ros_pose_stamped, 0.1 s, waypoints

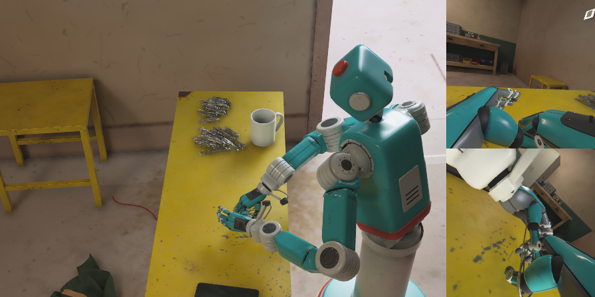R 288 271 541, -7 26 -96, 38 90 21, 22, tips 11 19 81, 13 50 82, 3 52 82, -8 54 80, -17 54 73. L 315 297 579, 76 -53 -38, -61 -78 -15, 63, tips 10 8 81, 14 -70 82, 3 -70 83, -8 -71 80, -19 -68 68. Camera -598 1127 1857, 57 -50 -65, -67 -74 -2
right_pose: {position: {x: 0.2878, y: 0.2714, z: 0.5410}, orientation: {x: -0.190, y: -0.973, z: -0.120, w: 0.057}}
right_gripper: {position: 0.0221}
right_thumb: {thumb_x: 0.0111, thumb_y: 0.0193, thumb_z: 0.0809}
right_index: {index_x: 0.0131, index_y: 0.0501, index_z: 0.0824}
right_middle: {middle_x: 0.0026, middle_y: 0.0524, middle_z: 0.0821}
right_ring: {ring_x: -0.0084, ring_y: 0.0537, ring_z: 0.0800}
right_little: {little_x: -0.0166, little_y: 0.0541, little_z: 0.0733}
left_pose: {position: {x: 0.3146, y: 0.2971, z: 0.5787}, orientation: {x: 0.771, y: -0.312, z: 0.542, w: 0.123}}
left_gripper: {position: 0.0634}
left_thumb: {thumb_x: 0.0099, thumb_y: 0.0079, thumb_z: 0.0812}
left_index: {index_x: 0.0138, index_y: -0.0697, index_z: 0.0820}
left_middle: {middle_x: 0.0026, middle_y: -0.0699, middle_z: 0.0826}
left_ring: {ring_x: -0.0082, ring_y: -0.0705, ring_z: 0.0802}
left_little: {little_x: -0.0186, little_y: -0.0683, little_z: 0.0678}

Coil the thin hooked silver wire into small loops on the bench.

right_pose: {position: {x: 0.2848, y: 0.2741, z: 0.5430}, orientation: {x: -0.187, y: -0.972, z: -0.128, w: 0.069}}
right_gripper: {position: 0.0088}
right_thumb: {thumb_x: 0.0111, thumb_y: 0.0253, thumb_z: 0.0789}
right_index: {index_x: 0.0135, index_y: 0.0434, index_z: 0.0821}
right_middle: {middle_x: 0.0026, middle_y: 0.0454, middle_z: 0.0811}
right_ring: {ring_x: -0.0084, ring_y: 0.0437, ring_z: 0.0800}
right_little: {little_x: -0.0187, little_y: 0.0451, little_z: 0.0723}
left_pose: {position: {x: 0.3144, y: 0.2967, z: 0.5782}, orientation: {x: 0.770, y: -0.315, z: 0.540, w: 0.125}}
left_thumb: {thumb_x: 0.0096, thumb_y: 0.0076, thumb_z: 0.0817}
left_index: {index_x: 0.0136, index_y: -0.0691, index_z: 0.0819}
left_middle: {middle_x: 0.0028, middle_y: -0.0695, middle_z: 0.0823}
left_ring: {ring_x: -0.0081, ring_y: -0.0706, ring_z: 0.0801}
left_little: {little_x: -0.0181, little_y: -0.0687, little_z: 0.0671}
